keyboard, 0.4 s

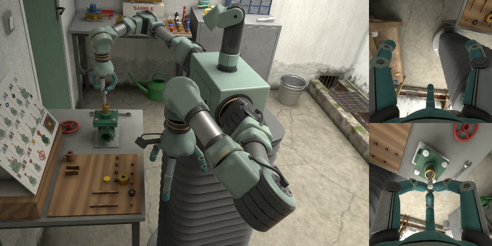R -285 730 1234, 0 100 0, -11 0 99, 15, tips 0 -16 133, 13 7 133, -15 7 132. L 25 601 627, 0 100 0, -73 0 68, 142, tips 0 82 147, 71 -41 147, -71 -41 147. Base. Camera 967, 5 57 82, 100 -9 0

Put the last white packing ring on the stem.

R> f9 s1 x14
